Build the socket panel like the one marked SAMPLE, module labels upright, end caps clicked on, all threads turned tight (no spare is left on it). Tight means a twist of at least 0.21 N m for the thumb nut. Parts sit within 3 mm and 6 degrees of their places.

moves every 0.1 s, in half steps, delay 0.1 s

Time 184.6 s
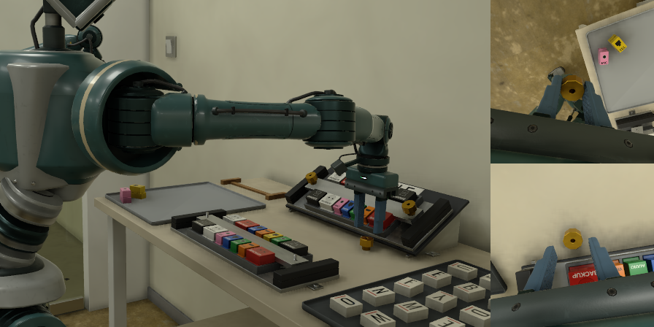C511 R569602565500600500435500576044e535533499 L399555646500600500600500504029e332529628

R500540502502484500500
R500536500500494498473
R500522500
R500508500500500500500
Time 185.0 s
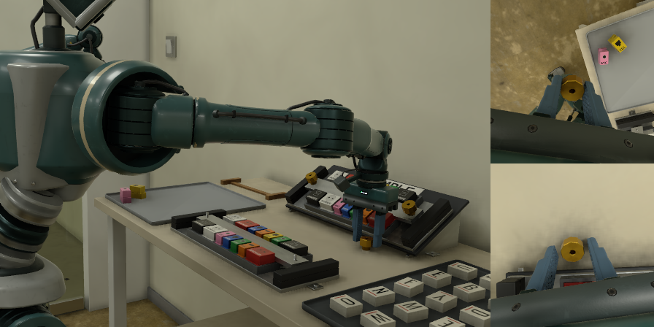C511 R569609566500600500429500571032e535537501 L399555646500600500600500504029e332529628

hold
hold
R500500500
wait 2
R500474500 L522508485500496500500
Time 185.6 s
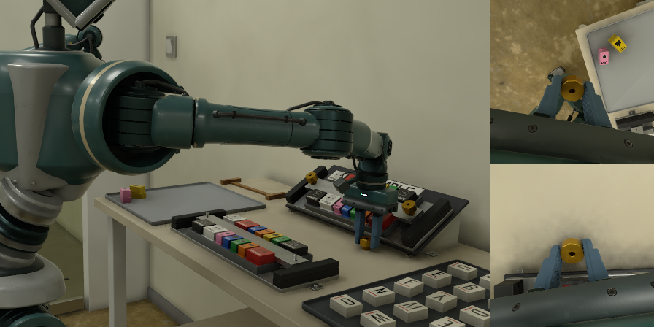C511 R569609566500600500429500571029e535537500 L399555646500600500600500504029e332529628

R500442500 L547518468500494500500
R500410500 L574528448500490500500
R495398495 L591534437500486500500
R473408473500492500500e505448454 L601538429500486500500
